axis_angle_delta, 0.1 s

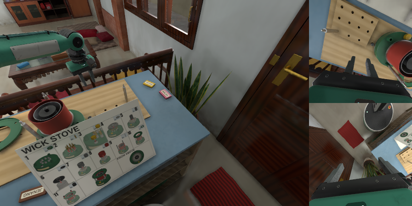R 390 -426 543, 0 0 -100, 0 100 0, 110. L 692 328 235, 0 1 -100, -69 73 0, 34. Base. Head 0 47. Camera 135 -1 677, 68 0 -73, 0 -100 0

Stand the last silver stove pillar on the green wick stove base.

right position: 0.0 0.0 0.0; rotation: 0.20 -0.98 -0.01 0.1
left position: 1.8 -4.8 -1.1; rotation: -0.07 -0.05 -1.00 4.3
base: 0.0 0.0 0.0
head: -0.1 -0.1
